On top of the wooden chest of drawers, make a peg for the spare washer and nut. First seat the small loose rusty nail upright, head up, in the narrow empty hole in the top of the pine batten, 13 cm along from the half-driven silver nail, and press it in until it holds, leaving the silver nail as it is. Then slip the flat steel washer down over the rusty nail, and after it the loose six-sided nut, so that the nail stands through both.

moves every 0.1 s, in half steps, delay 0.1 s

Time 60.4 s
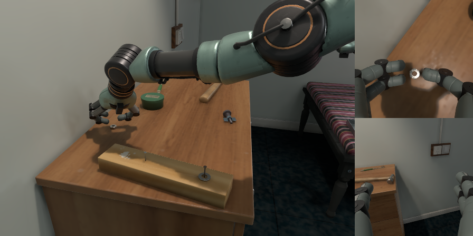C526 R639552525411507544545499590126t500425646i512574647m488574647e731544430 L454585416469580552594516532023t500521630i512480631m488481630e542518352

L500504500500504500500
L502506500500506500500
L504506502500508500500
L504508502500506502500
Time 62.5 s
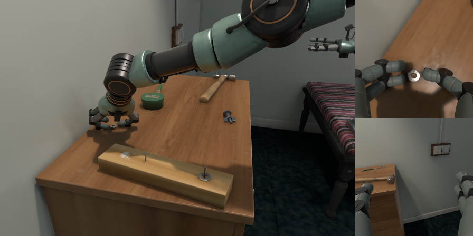C526 R639552525411507544545499590126t500425646i512574647m488574647e731544430 L453590417472580553595516527022t500520630i512481631m488481630e538510362

Lt500496500i500505500m500505500
Lt500497500i500505500m500505500
Lt500497500m500505500
Lt500499500i500501500m500502500
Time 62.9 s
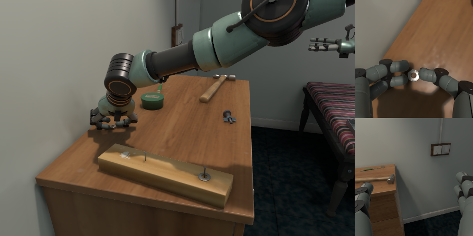C526 R639552525411507544545499590126t500425646i512574647m488574647e731544430 L453590417471580553595516527012t500515630i512486631m488485630e538509363

Lt500500498i500501499
Lt500499498i500501499m500502499
hold
L506498498t500498499i500502499m500503499
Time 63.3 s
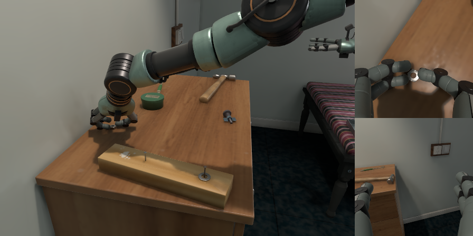C526 R639552525411507544545499590126t500425646i512574647m488574647e731544430 L453590417471580553595516527010t500514629i512488630m488485630e538509363

L504490498e506518484
L502480498e509532470
L502472496502498500500t500499500m500502500e509530468
L504470494504498498500i500500501e505520470
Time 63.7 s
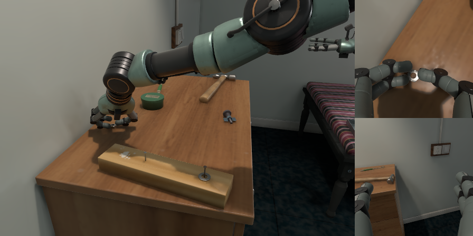C526 R639552525411507544544499590126t500425646i512574647m488574647e731544430 L453589417472580553595516527009t500514629i512490629m488486630e539513359

L506472492510498496500
L506478488516494494500
L505480482520492493500t500498499m500502499
L505478474526490493500
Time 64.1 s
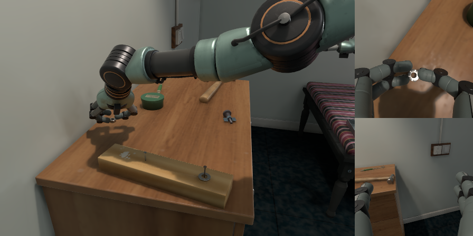C526 R639552525411507544544499590126t500425646i512574647m488574647e731544430 L454584416472577557595511530009t500514629i512490630m488486630e541517351

L503476466530486497500
L503476460530484501500
L503476456528482505500m500503499
L505480454526478511500i500501499
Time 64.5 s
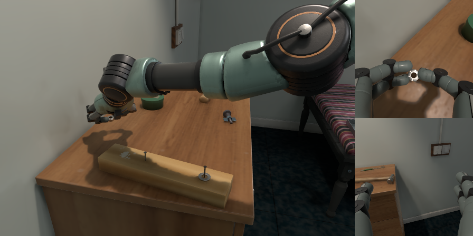C526 R639552525411507544544499590126t500425646i512574647m488574647e731544430 L454579409468565569591502541008t500514629i512490630m488486630e543521336

L505484456524476515500t500497499
L507486456520476517500
L507486458517474519500i500501500m500504499
L509488460515474518500
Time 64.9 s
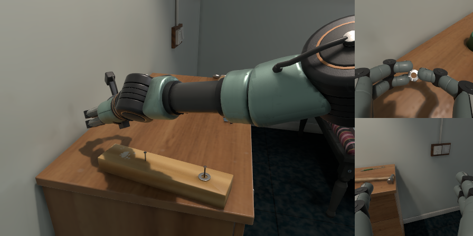C526 R639552525411507544544499590126t500425646i512574647m488574647e731544430 L454576401453551572584501554008t500514630i512490629m488486631e548522318

L511484458516472516500i500501500m500504498
L511480458516472512500
L507482458516470508500
L505484456516466502500t500498499m500503499
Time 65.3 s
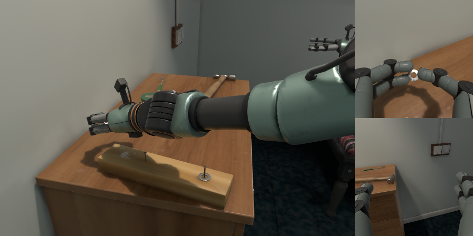C526 R639552525411507544544499590126t500425646i512574647m488574647e731544430 L455572390431534564569503573007t500514630i512491629m488487631e552520307

L503488456514466496500
L499492458512468492500
L499496460510470488500
L499498462508470484500
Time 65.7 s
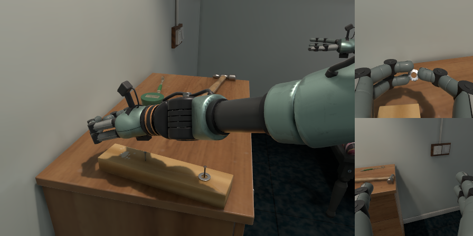C526 R639552525411507544544499590126t500425646i512574647m488574647e731544430 L455570382419530550551495586007t500514630i512491629m488487631e554517302

L501500466507470482500
L505500470507470480500
L511500470503470478500
L515498470499472478500
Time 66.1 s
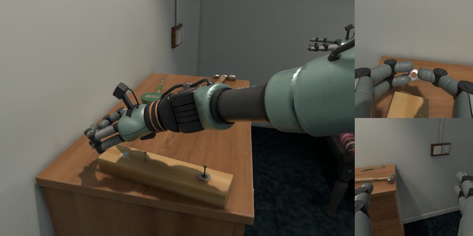C526 R639552525411507544545499590126t500425646i512574647m488574647e731544430 L455571373413539531526483595007t500514630i512491629m488487631e552513300

L523498473497472480500
L531496471495472480500
L539494469491472480500
L547492467487472480500m500504498
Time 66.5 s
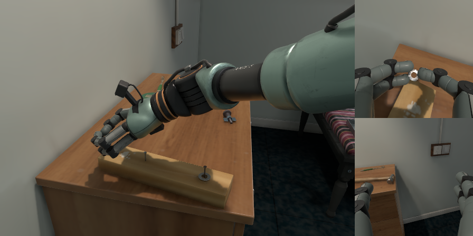C526 R639552525411507544545499590126t500425646i512574647m488574647e731544430 L460571366416553511503483598007t500514630i512492629m488487631e549507299

L557488468487472482500t500497498
L565486468487472482500
L575486466484472484500t500496498i500501500m500505498
L583486466484472484500
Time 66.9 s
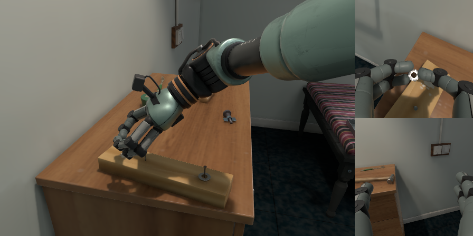C526 R639552525411507544545499590126t500425646i512574647m488574647e731544430 L472570359425565489480494598007t500514630i512492629m488487631e545500298

L593490467487472482500
L595494471491474482500
L593498477493476480500
L587504483497480480500
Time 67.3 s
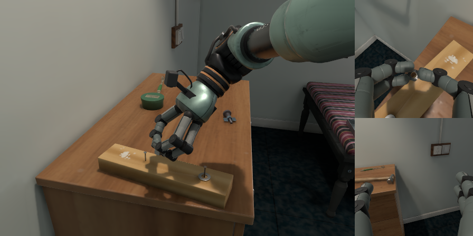C526 R639552525411507544545499590126t500425646i512574647m488574647e731544430 L491569352438572469461507592007t500514630i512492629m488486631e544497298

L574510490499484482500
L556512494500490486500
L538512499500494490500t500497498
L524510501500496494500t500498499i500499501m500504498
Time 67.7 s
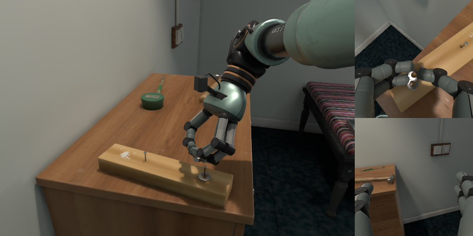C526 R639552525411507544545499590126t500425646i512574647m488574647e731544430 L506571350451578461453514587007t500514630i512492629m488486631e546500297

L512506500
hold
Li500499500
hold
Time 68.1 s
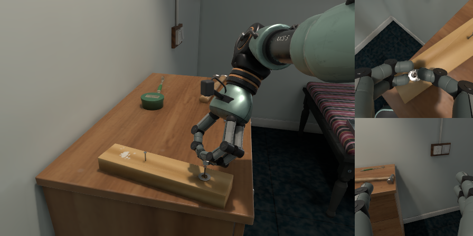C526 R639552525411507544545499590126t500425646i512574647m488574647e731544430 L511573350455580460452515586007t500514630i512492630m488487631e549505297

hold
L502500496
L502502494
L502506496
L502508498
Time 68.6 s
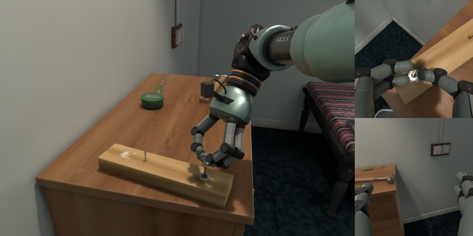C526 R639552525411507544545499590126t500425646i512574647m488574647e731544430 L511573349455580460452515586008t500514630i512491630m488487631e549505297

L502506498
L502504498
L502504498
L502498498
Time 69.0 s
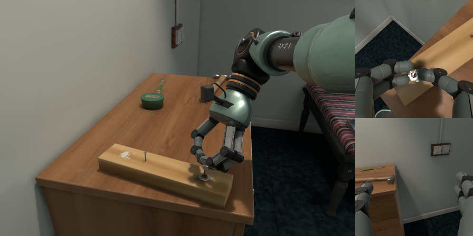C526 R639552525411507544545499590126t500425646i512574647m488574647e731544430 L511575349455580460452515586008t500514630i512491630m488486631e551508297

hold
hold
hold
hold
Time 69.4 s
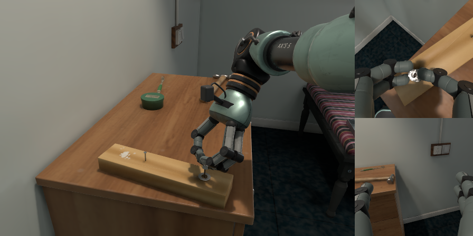C526 R639552525411507544545499590126t500425646i512574647m488574647e731544430 L511575349455580460452515586008t500514630i512491630m488487631e551508297

hold
hold
hold
L500496498
L500494500
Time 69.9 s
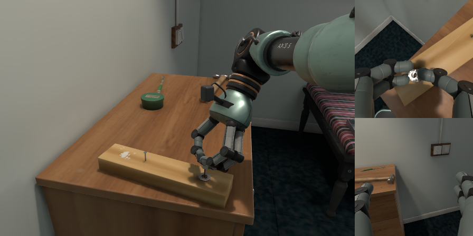C526 R639552525411507544545499590126t500425646i512574647m488574647e731544430 L511575349455580460452515586008t500514630i512491630m488487631e551508297

hold
L500498502
hold
L502500498
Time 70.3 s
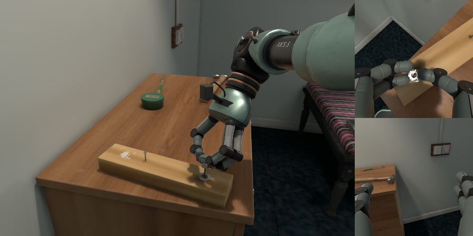C526 R639552525411507544545499590126t500425646i512574647m488574647e731544430 L510574350455580461452515586008t500514630i512491630m488487631e551508297

L502502498
L502504498
L502506498
L502508498
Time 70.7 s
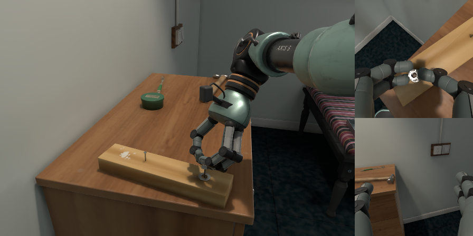C526 R639552525411507544545499590126t500425646i512574647m488574647e731544430 L510575350455580460452515586008t500514630i512491630m488487631e552510297

L502508500
L502508500
L502508498
L502508498500500500500
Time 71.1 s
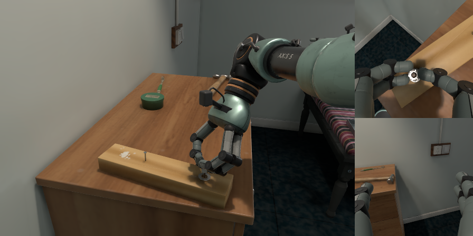C526 R639552525411507544545499590126t500425646i512574647m488574647e731544430 L510578350455580460452515586008t500514630i512491630m488487631e554513297

L502510498
L502508498
L502506498
L502504498
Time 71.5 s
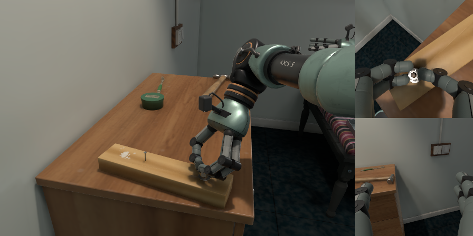C526 R639552525411507544545499590126t500425646i512574647m488574647e731544430 L510580350455580460452516586008t500514630i512491630m488487631e556516298

L502502500
L502504500
hold
L502496498
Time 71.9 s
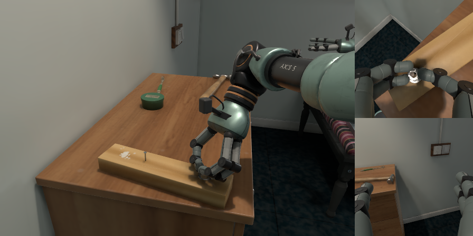C526 R639552525411507544545499590126t500425646i512574647m488574647e731544430 L510581350455580460452515586008t500514630i512491630m488486631e557518298

L500496498
hold
hold
hold
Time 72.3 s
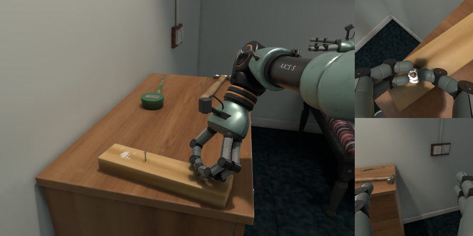C526 R639552525411507544545499590126t500425646i512574647m488574647e731544430 L510581350455580460452516586008t500514630i512491630m488486631e557517298

hold
hold
Lt500499499m500503499
Lt500499500m500501500
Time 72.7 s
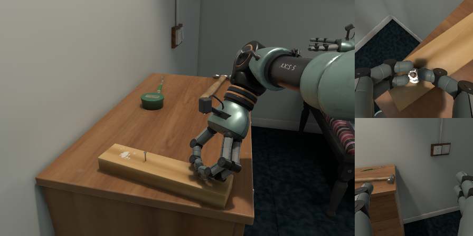C526 R639552525411507544545499590126t500425646i512574647m488574647e731544430 L510581350455580460452515586008t500514630i512491630m488486631e557517298

Lt500501500i500499500m500499500
Lt500503500i500497500m500497500
Lt500504500i500496500m500496500
Lt500506500i500492500m500494500
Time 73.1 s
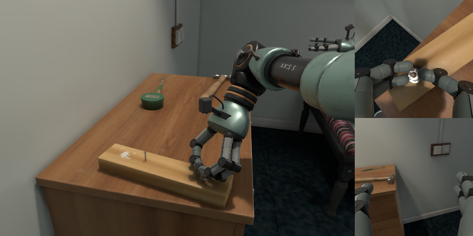C526 R639552525411507544545499590126t500425646i512574647m488574647e731544430 L510581350455580460452515586008t500514630i512491630m488486631e557517298

Lt500506500i500491501
Lt500504499
hold
Li500498500
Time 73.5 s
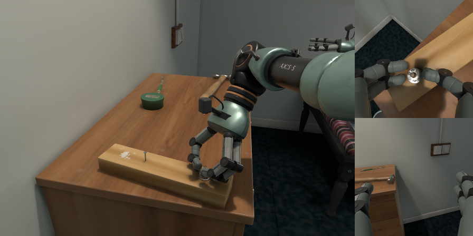C526 R639552525411507544545499590126t500425646i512574647m488574647e731544430 L510581350455580460452515586023t500521630i512482631m488480631e557517298

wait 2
L502496498
L502488498
L502478498
L502468498
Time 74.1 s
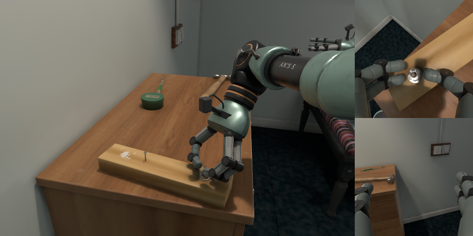C526 R639552525411507544545499590126t500425646i512574647m488574647e731544430 L510580350455580460452515586024t500522629i512480631m488480631e556516298

L502460500
L506448504
L512440508
L520442513
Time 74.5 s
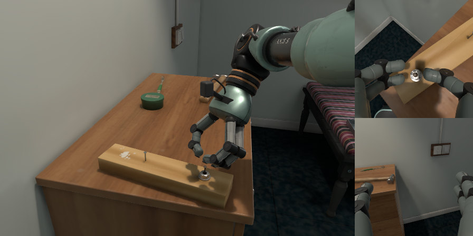C526 R639552525411507544545499590126t500425646i512574647m488574647e731544430 L511573350455580461452515586024t500522629i512480631m488480631e548504297

L522450513
L518458513
L514468508
L512476504
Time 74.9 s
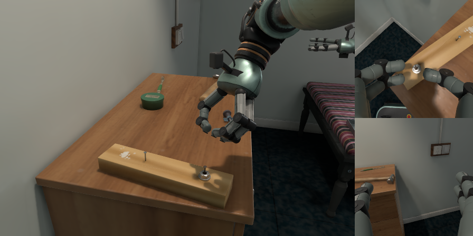C526 R639552525411507544545499590126t500425646i512574647m488574647e731544430 L514562353455580460452515586024t500522629i512480631m488480631e541492300

L508482502
hold
hold
hold
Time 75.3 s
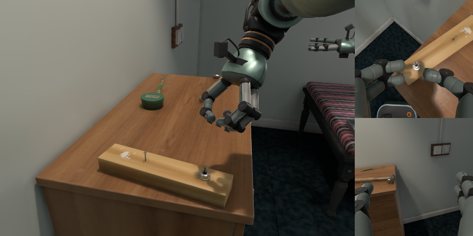C526 R639552525411507544545499590126t500425646i512574647m488574647e731544430 L516557355455580461452515586024t500522629i512480631m488480631e539489301

hold
hold
hold
hold
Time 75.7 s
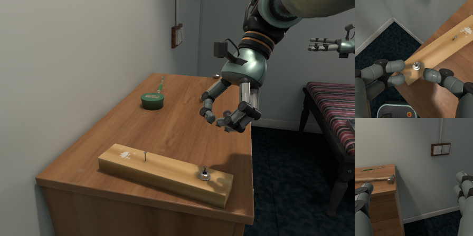C526 R639552525411507544545499590126t500425646i512574647m488574647e731544430 L516557355455580460452515586024t500522629i512480631m488480631e540490301

hold
hold
hold
hold
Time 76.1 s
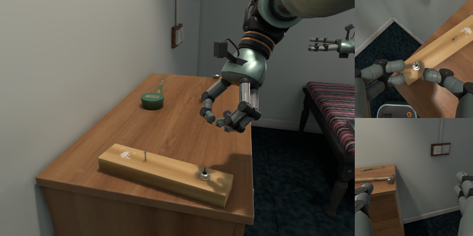C526 R639552525411507544545499590126t500425646i512574647m488574647e731544430 L516557355455580460452515586024t500522629i512480631m488480631e540490301

done
